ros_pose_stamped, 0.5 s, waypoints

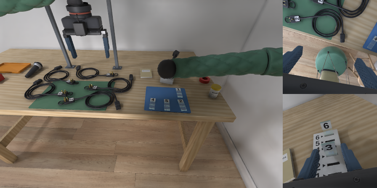R 835 -199 66, 81 -31 -50, -36 -93 0, 46. L 620 168 264, 0 0 -100, 0 -100 0, 110. Camera 147 -2 466, 76 -2 -64, -3 -100 0
right_pose: {position: {x: 0.8347, y: -0.1990, z: 0.0661}, orientation: {x: 0.852, y: -0.157, z: 0.491, w: 0.092}}
right_gripper: {position: 0.0458}
left_pose: {position: {x: 0.6198, y: 0.1679, z: 0.2642}, orientation: {x: -1.000, y: 0.000, z: 0.001, w: 0.001}}
left_gripper: {position: 0.1100}

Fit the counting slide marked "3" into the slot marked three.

right_pose: {position: {x: 0.8084, y: -0.1888, z: 0.0997}, orientation: {x: 0.852, y: -0.157, z: 0.491, w: 0.091}}
left_pose: {position: {x: 0.6196, y: 0.1679, z: 0.2644}, orientation: {x: -1.000, y: 0.000, z: 0.001, w: 0.001}}
